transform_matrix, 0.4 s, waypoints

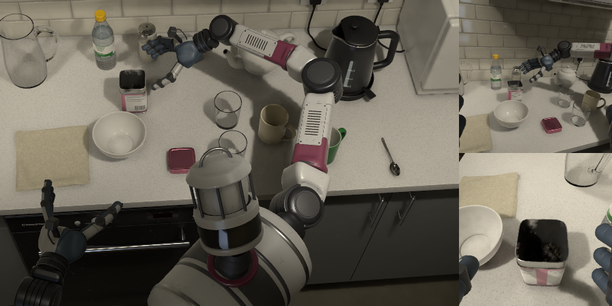R 668 -407 168, 56 63 -54, 76 -65 3, 106, tips 0 -62 145, 23 61 147, 0 61 147, -23 61 147. L 403 92 385, 43 -90 -7, -90 -44 2, 126, tips 0 76 145, 23 -74 147, 0 -74 147, -23 -74 147. Camera -253 515 1695, 32 -46 -83, -77 -63 5
right matrix: 0.337 0.758 0.558 0.668 0.425 -0.652 0.628 -0.407 0.840 0.025 -0.542 0.168; gripper: 0.106; thumb: 0.000 -0.062 0.145; index: 0.023 0.061 0.147; middle: 0.000 0.061 0.147; ring: -0.023 0.061 0.147
left matrix: 0.053 -0.899 0.434 0.403 -0.052 -0.437 -0.898 0.092 0.997 0.025 -0.070 0.385; gripper: 0.126; thumb: 0.000 0.076 0.145; index: 0.023 -0.074 0.147; middle: 0.000 -0.074 0.147; ring: -0.023 -0.074 0.147

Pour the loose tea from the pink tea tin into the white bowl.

right matrix: 0.406 0.692 0.597 0.678 0.387 -0.722 0.573 -0.408 0.828 -0.002 -0.561 0.163; gripper: 0.107; index: 0.023 0.062 0.147; middle: 0.000 0.062 0.147; ring: -0.023 0.062 0.147
